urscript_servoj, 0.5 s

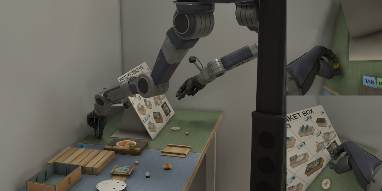R joints 91 61 -130 105 -12 -39 138, 467 -300 140, 48 43 -76, 65 -76 -1, 15, tips 16 32 124, 24 62 125, 7 62 125, -10 40 66, -21 39 60. L joints -12 45 1 23 24 -29 -46, 664 44 17, 14 6 -99, -79 61 -8, 22, tips 15 -26 125, 24 -63 125, 6 -62 125, -10 -40 66, -22 -39 59. Torso joints 721. Base. Camera -708 1488 678, 60 -77 -24, -79 -61 -2
servoj([1.5819, 1.0617, -2.2698, 1.8263, -0.2155, -0.6756, 2.4088]) # right
rq_move(215) # right
set_thumb([0.016, 0.032, 0.124]) # right
set_index([0.024, 0.062, 0.125]) # right
set_middle([0.007, 0.062, 0.125]) # right
set_ring([-0.010, 0.040, 0.066]) # right
set_little([-0.021, 0.039, 0.060]) # right
servoj([-0.2043, 0.7814, 0.0118, 0.3945, 0.4138, -0.4978, -0.7968]) # left
rq_move(197) # left
set_thumb([0.015, -0.026, 0.125]) # left
set_index([0.024, -0.063, 0.125]) # left
set_middle([0.006, -0.062, 0.125]) # left
set_ring([-0.010, -0.040, 0.066]) # left
set_little([-0.022, -0.039, 0.059]) # left
set_torso([0.721])
set_base([0.000, 0.000, 0.0000])

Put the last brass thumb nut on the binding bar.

servoj([1.5841, 1.0618, -2.2710, 1.8280, -0.2171, -0.6756, 2.4091]) # right
set_index([0.024, 0.063, 0.125]) # right
set_ring([-0.010, 0.041, 0.066]) # right
servoj([-0.2041, 0.7534, 0.0057, 0.4814, 0.3805, -0.5492, -0.7501]) # left
rq_move(247) # left
set_thumb([0.016, -0.044, 0.120]) # left
set_index([0.023, -0.057, 0.123]) # left
set_middle([0.005, -0.054, 0.123]) # left
set_ring([-0.010, -0.040, 0.063]) # left
set_little([-0.021, -0.040, 0.057]) # left
